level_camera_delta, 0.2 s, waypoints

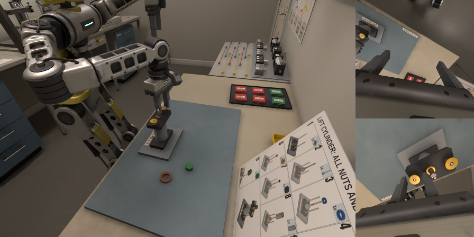R -71 376 572, 0 100 0, -55 0 -84, 36. L -94 167 826, 0 100 0, 7 0 100, 110. Base. Camera 526, -3 60 80, 100 5 0

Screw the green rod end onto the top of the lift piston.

R500485500 B500500500
